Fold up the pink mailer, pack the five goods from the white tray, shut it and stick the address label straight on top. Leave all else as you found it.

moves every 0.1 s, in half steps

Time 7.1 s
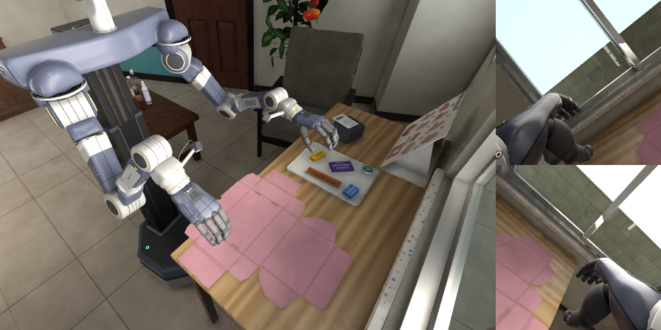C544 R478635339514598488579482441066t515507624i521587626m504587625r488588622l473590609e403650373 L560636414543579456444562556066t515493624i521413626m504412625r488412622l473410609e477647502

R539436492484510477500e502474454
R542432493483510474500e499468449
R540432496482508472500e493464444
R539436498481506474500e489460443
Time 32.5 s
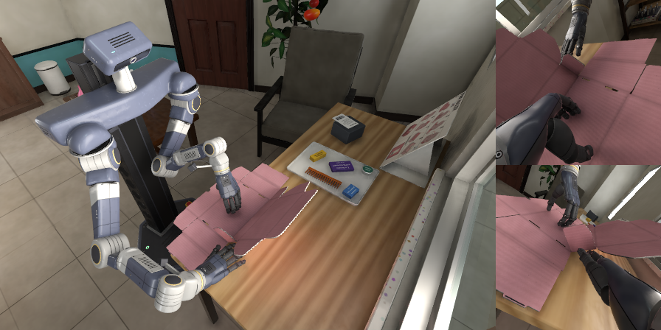C544 R473706337514598515566479573030t557603575i528643596m504653601r482645598l460623585e389682347 L476700406497600506458494591068t515493624i520415626m504406627r488412622l473410609e408689447

R467470461t499500500i499500500 L501486504501500502500m499490500e492476479
R470464473500502500500t497501500 L503480510491500496500i501498500m500502499e485484491
R472460487500506500500 L503476518479500489500m500510498e482502511
R476454502498508501500t496502500 L506476521465500484500m500511498e479522537
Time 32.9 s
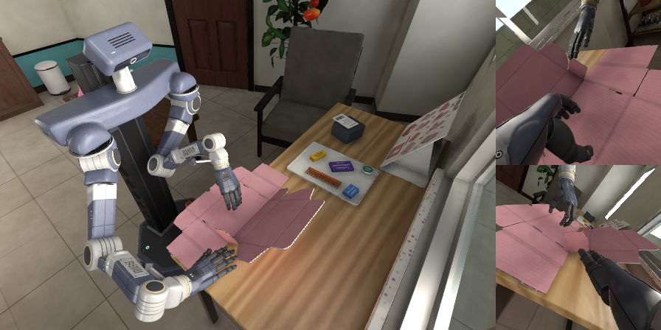C544 R466698332515598515568479570029t554604575i527643596m504653601r482645598l460623585e386679344 L477696407503600494458507591069t515494624i521413625m504407626r488412622l473410609e405686446

R480450511498510501500t501500500 L509478525456502481500m500508499e478534558
R483450515500510500500 L509478527453500477500e477540576
R483452515500510500500t499500500 L509478525453500477500e479546592
R481452513500510500500t502499500 L508476523453500479500e475532587
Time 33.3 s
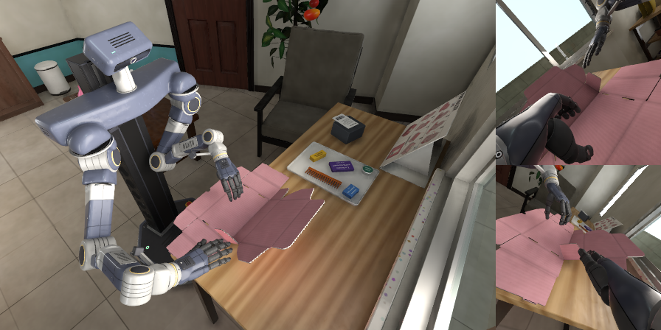C544 R462687335516598513573479565029t554604575i527643596m504653601r482645598l460623585e382679344 L479690411519589459463545581066t515494624i521413626m504413625r488412622l473410609e399695463

R484460510501508502500t501500500 L509478520462500481500e470510560
R491478506 L506490513480500489500e482498527
R499494502500502500500 Le493498506
Rt501500500 L501502502
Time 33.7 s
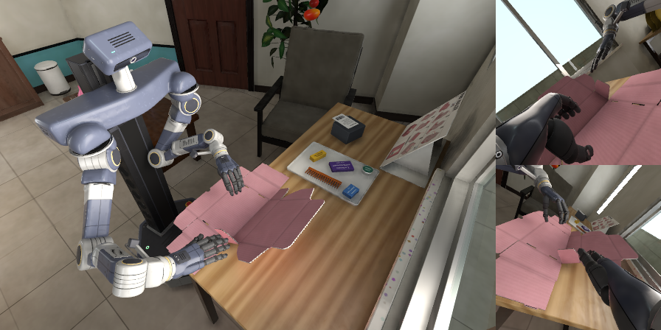C544 R461683335516598513575480563029t556604575i527643596m504653601r482645598l460623585e380678343 L481688413524582448467557575066t515494624i521413626m504413625r488412622l473410609e395696471

Rt501500500
hold
Rt498501500
R499498504t499500500
hold
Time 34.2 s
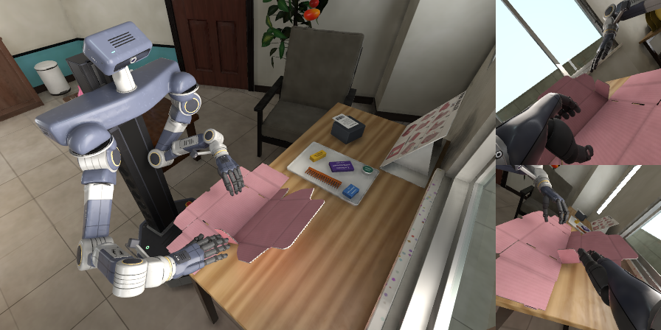C544 R461683336516598513575480563029t555604574i527643596m504653601r482645598l460623585e380678343 L481688413524582448466557575066t515494624i521413626m504413625r488412622l473410609e395696471

L499500502498500501500
hold
hold
L501500502
B495498494
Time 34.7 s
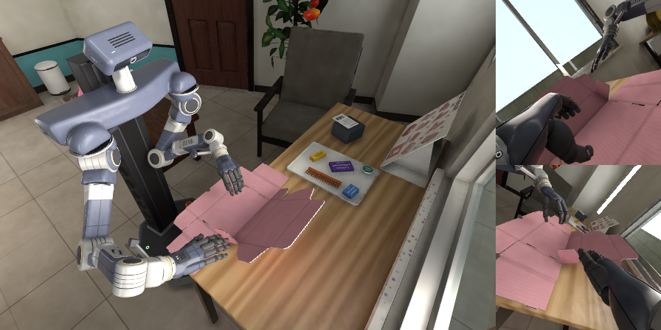C544 R461683336516598513575480563030t556604574i527643596m504653601r482645598l460623585e380678344 L481688413524582448466558574066t515494624i521413626m504413625r488412622l473410609e395696471

B483494480
B469489465
B458485452
B450482442
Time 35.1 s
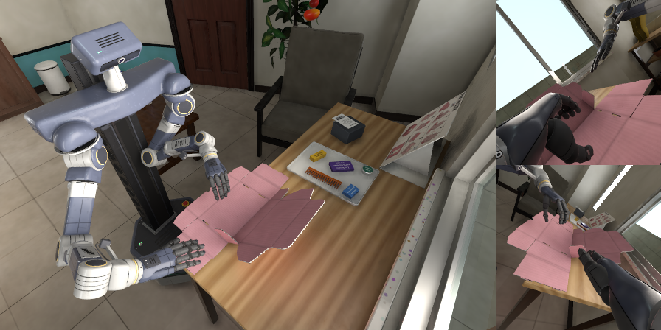C544 R436683332517598511581480555030t556604574i527643596m504653601r482645598l460623585e356678348 L463688407519582445474558577066t515494624i521413626m504413625r488412622l473410609e383696473

B446481437
B446482437
B449483441
B456485449
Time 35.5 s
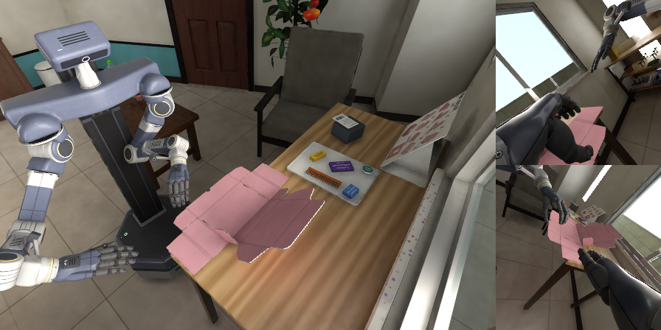C544 R386683332519598508590479538030t556604574i527643596m504653601r482645598l460623585e311678362 L427688400508582443489558581066t515494624i521413626m504413625r488412622l473410609e362696480

B467488461
B479493475
hold
hold
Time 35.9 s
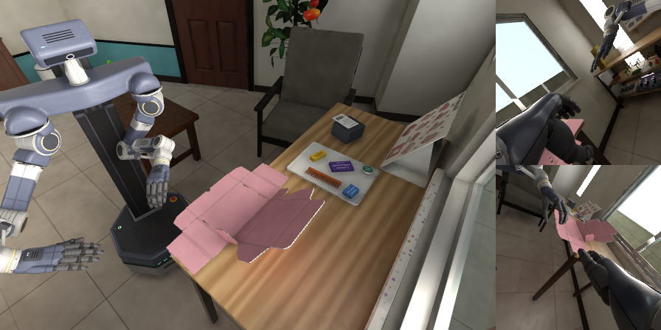C544 R364682335520598506593479531030t556604574i527643596m504653601r483645598l460623585e293678372 L411688400504582442496558581066t515494624i521413626m504413625r488412622l473410609e354696484

hold
hold
L493496504500500500500
hold
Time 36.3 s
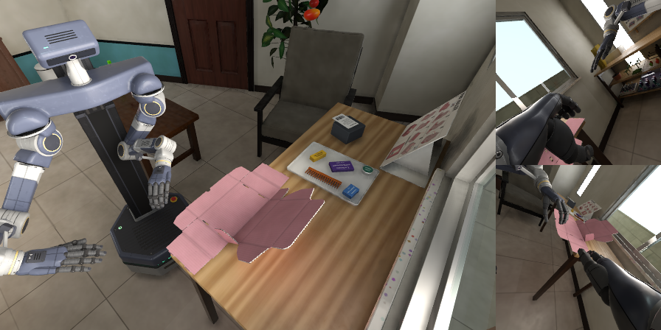C544 R366683334519598506593480531030t556604574i527643596m504653601r482645598l460623585e294678371 L412688399503582443495558582066t515494624i521413626m504413625r488412622l473410609e354696484

hold
hold
hold
Le525518522
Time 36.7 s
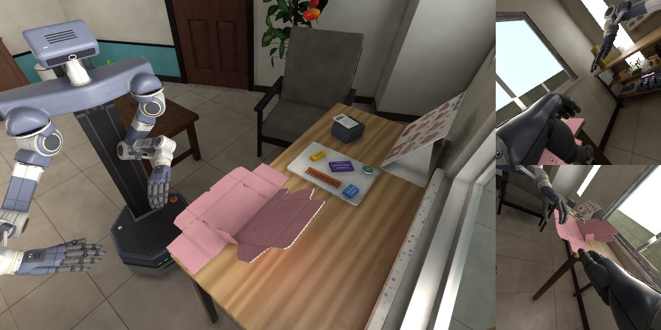C544 R366683335519598506593480531030t556604574i527643596m504653601r482645598l460623585e294678371 L412688399503582443495557582066t515494624i521413626m504413625r488412622l473410609e354696484

Le546532542
Le551532543
Le549528539
Le549524537
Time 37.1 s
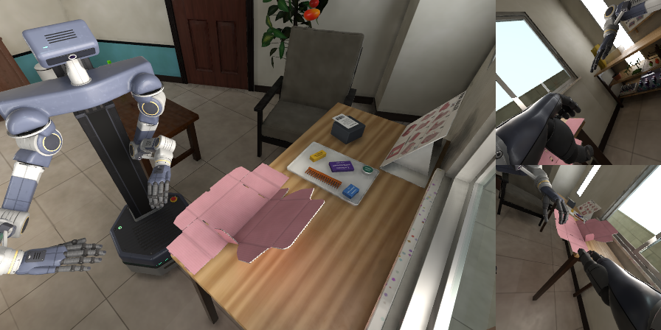C544 R366683335519598506593480531030t556604574i527643596m504653601r482645598l460623585e294678371 L412688399503582443495558582066t515494624i521413626m504413625r488412622l473410609e364702493

Le547520531
Le540514525
hold
hold
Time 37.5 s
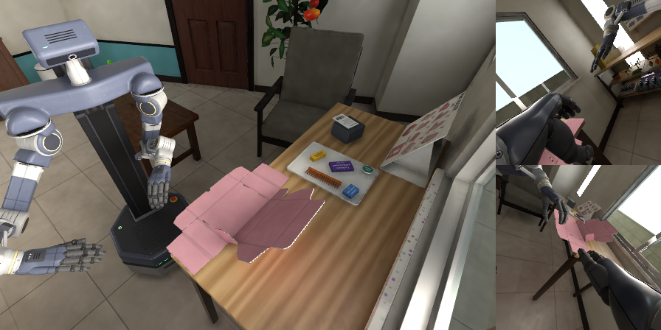C544 R366683335519598506593480531030t556604574i527643596m504653601r482645598l460623585e294678371 L412688399503582443495558582066t515494624i521413626m504413625r488412622l473410609e372705498

L534500503506502500500
L569500504514506498500
L589504508520508499500
L600504509523508500500e683496497
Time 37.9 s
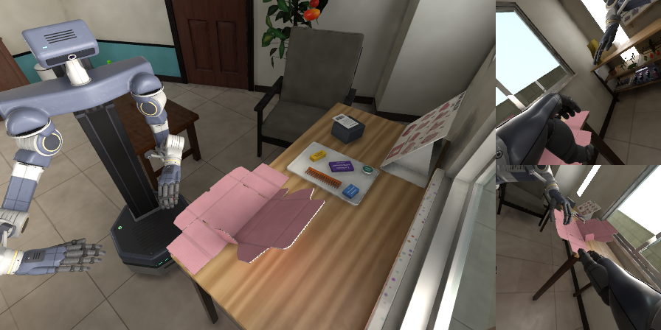C544 R366683335519598506593480531030t556604574i527643596m504653601r482645598l460623585e294678371 L425689400502587451499549587066t515494624i521413626m504413625r488412622l473410609e398710496

L605500507522508498500e664476494
L605498505522508498500e645460493
L609500506522508498500e627450494
L611500506522510498500
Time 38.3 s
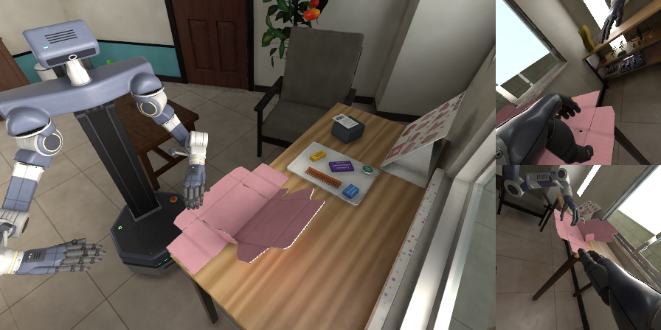C544 R366683335519598506593480531030t556604574i527643596m504653601r482645598l460623585e294678371 L448689401500594467505533594066t515494624i521413626m504413625r488412622l473410609e431702495

L611500506524510498500
R499498502 L609502506524508498500
L609502506522508498500
L609502506522508498500
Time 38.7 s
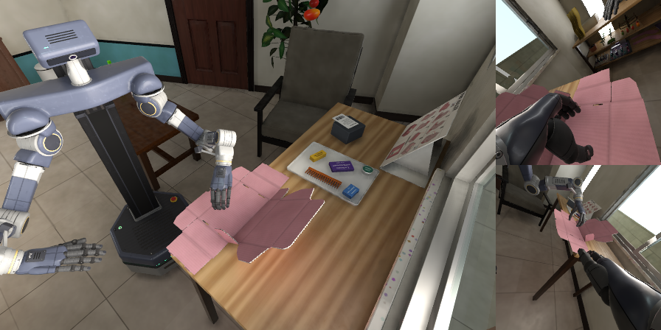C544 R366683335519598506593480531030t556604574i527643596m504653601r482645598l460623585e293678371 L470690403499599483512517598066t515494624i521413626m504413625r488412622l473410609e450687491

L601506506522508498500
L574520505516506498500
L545536505510502497500
L518546504e498502501
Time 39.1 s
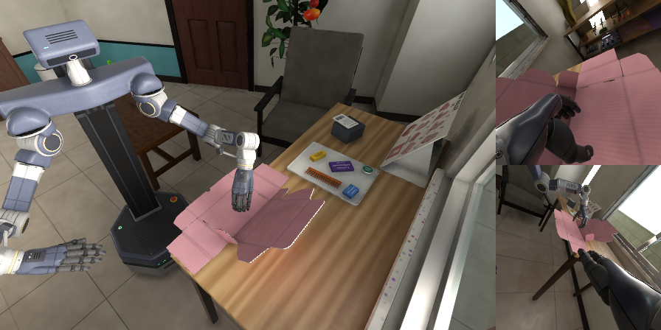C544 R366683335519598506593480531030t556604574i527643596m504653601r482645598l460623585e293679371 L490695404499600498517502598066t515494624i521413626m504413625r488412622l473410609e458677486

L502544501
L499526502
hold
hold
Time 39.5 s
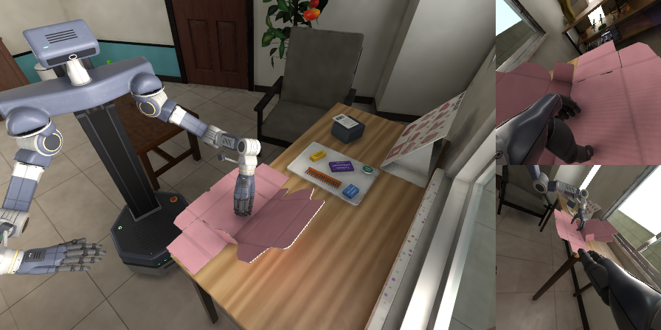C544 R366683335519598506593480531030t556604574i527643596m504653601r482645598l460623585e293678371 L491701404500600498517502598066t515494624i521413626m504413625r488412622l473410609e457679487

hold
hold
L498498501
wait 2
R521514542499500498500 L498500501
R545528583501498496500 L498502501
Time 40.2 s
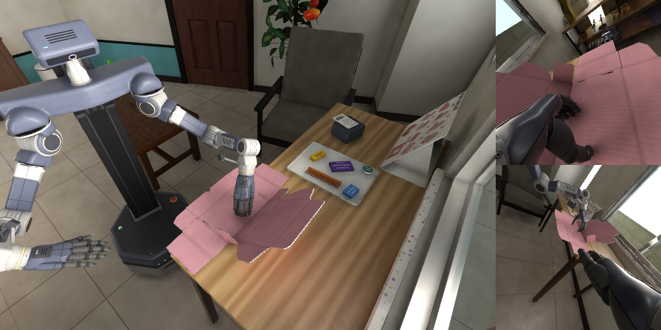C544 R369685341520598506593479531030t556604574i527643596m504653601r482645598l460623585e294681373 L491701404500600498517502599066t515494624i521413626m504413625r488412622l473410609e457679487

R555532599503496495500 L499504502
R553532600 L501504502
R553534598501498496500e514544546 L500504500
R552534596503498495500e514542546 L498506501502500499500
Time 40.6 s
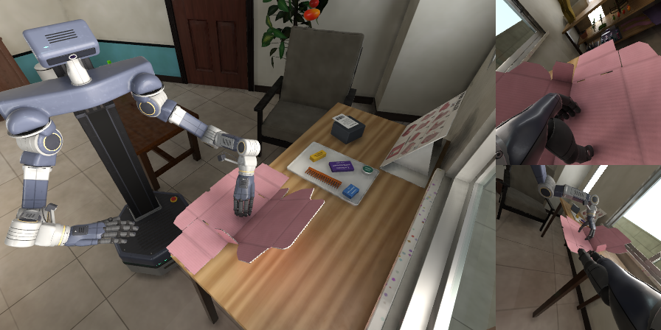C544 R382693363523597508591476533030t556604574i527643596m504653601r482645598l460623585e297692384 L491702404500600498517502599066t516494624i521413626m504413625r488412622l473410609e457679487

R552534596503498495500e519540549 L499508502t499500500
R552532596501496496500 L499508502
R552532596501496496500 L499510502t499500501
R552534596503498495500 L499512502
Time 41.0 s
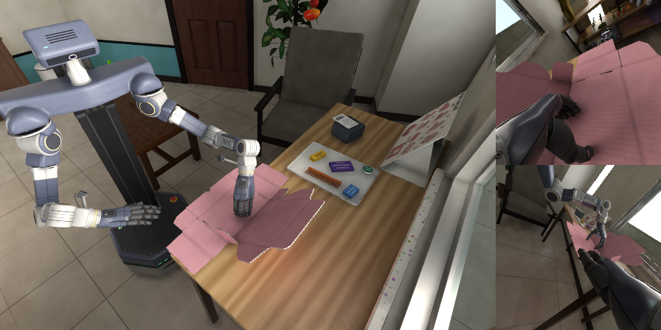C544 R394700384526596510590473534030t556604574i527643596m504653601r482645598l460623585e302701395 L491702404500600499517501599066t515494624i521413626m504413625r488412622l473410609e457679487

R552534596503498495500 L499514502i500499500
R552534594501496496500 L501518502t499499500
R548540580501498496500 L501518504
R544548565503500495500
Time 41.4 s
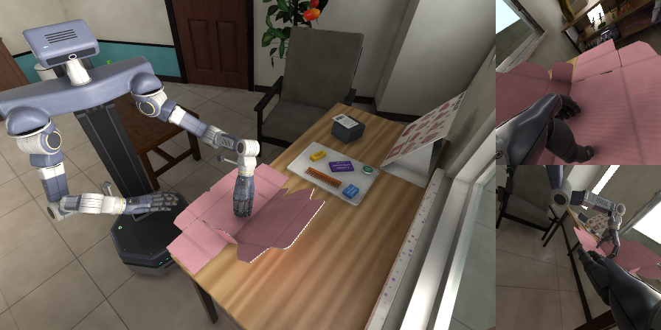C544 R405709403528595511588469535030t556604574i527643596m504653601r482645598l460623585e306706407 L491702404500600499517501599067t515494624i521413626m504413625r488412622l473410609e457679486

R538558552503500495500
R536562542501500496500 L501518504501500502500m501500501
R536560536501500496500e500506533 Li499500500
R537554532501502496500e500502516
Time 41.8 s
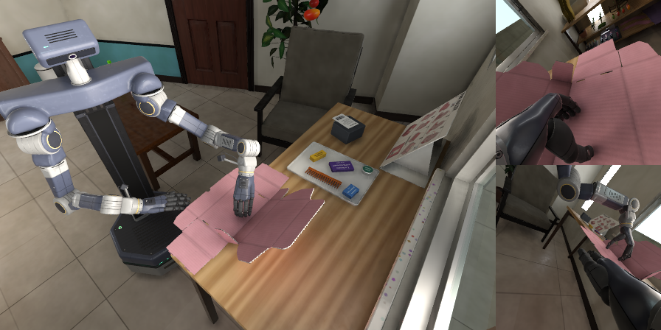C544 R413722412531594513588466535030t556604574i527643596m504653601r482645598l460623585e308709417 L491702404500600499517501599067t516494624i521413626m504413625r488412622l473410609e457679486

R547536523499510498500
R558518516500518500500 Lt498498500m500499501
R563506510499522498500
R558502509499522498500 Li501500500
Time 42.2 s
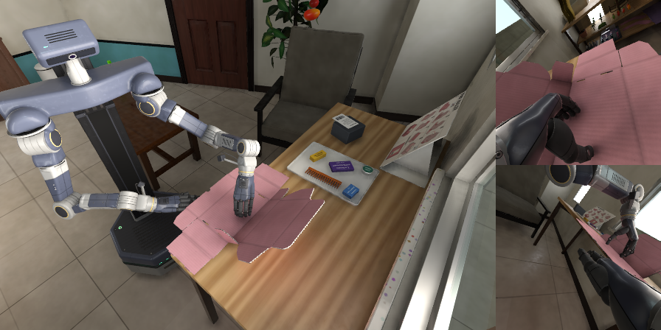C544 R426727415533594508591466523030t556604574i527643596m504653601r482645598l460623585e311707411 L491702404500600499517501599067t516494624i520413625m504413625r488412622l473410609e457679486

R537498507
R513496503499504498500
Rl500500501
R499498498
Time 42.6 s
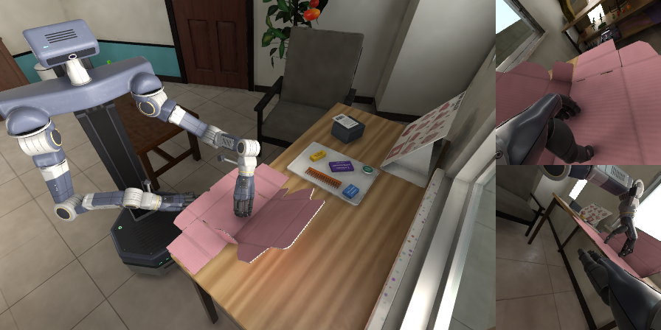C544 R429726416533594507592466520030t556604574i527643596m504653601r482645598l460623585e314707408 L491702404500600499517501599067t516494624i521413626m504413625r488412622l473410609e457679487

R501496498 L499520502t497498501
R502482499500504500500
R502466501500506500500 L499522504m499499501
R502460501500504500500 L499524504t497497500
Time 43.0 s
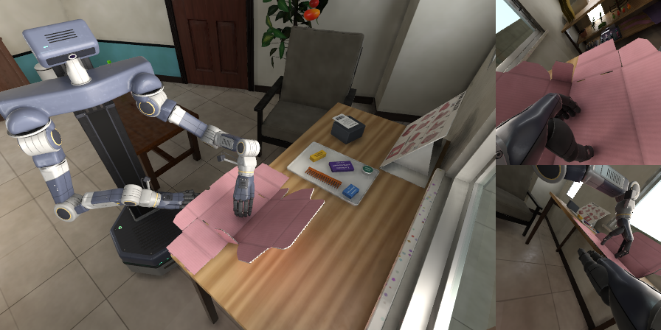C544 R430722416533594506593466517030t556604574i527643596m504653601r483644598l460623586e315706407 L491701404500600499517501599067t515494625i521413626m504413625r488412622l473410609e457679486

R502456501l500500499
R504456499499502498500l500497503
R507456496r500502498l499500498
R511456493498500501500r500502497l500499500
